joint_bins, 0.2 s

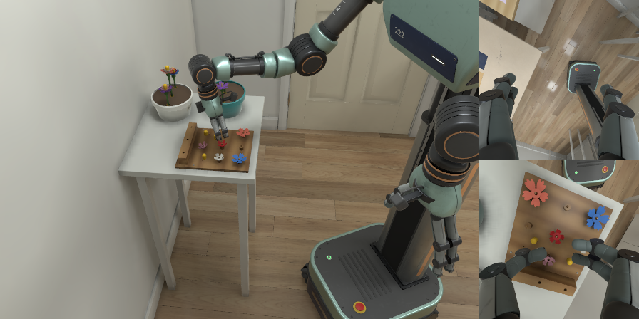R joints 28 11 68 12 -105 -91, 528 -317 85, -15 5 -99, 5 100 4, 34, tips 0 -26 130, 12 25 131, -12 25 130. L joints -14 119 130 -76 61 -50, 372 361 336, 0 0 -100, 0 -100 0, 126, tips 0 75 145, 12 -74 147, -12 -74 147. Torso joints 844. Base. Camera 794 662 931, -23 -68 -69, -94 34 -2

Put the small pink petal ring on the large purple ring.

131 127 123 126 130 127 69 128 128 128 128 128 128 128 128 128 123 135 124 133 121 124 255 128 128 128 128 128 128 128 128 128 128 135 132 125
